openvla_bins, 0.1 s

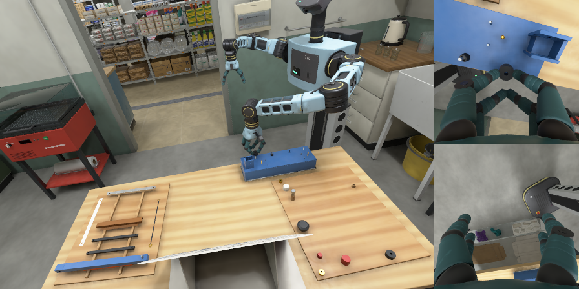R 106 -405 1405, 15 79 60, 98 -4 -18, 112, tips 19 -66 131, 19 66 131, -19 66 131, -19 -66 131. L 174 24 1047, 14 79 60, -94 29 -17, 18, tips 18 16 130, 19 -18 131, -19 -6 127, -19 6 127. Base. Camera 770, -14 -79 -60

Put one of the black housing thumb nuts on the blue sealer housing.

128 128 128 128 128 128 255 128 128 128 128 128 128 128 128 128 128 128 128 128 130 129 128 128 128 7 128 128 128 128 128 128 128 128 128 128 128 128 128 128 128
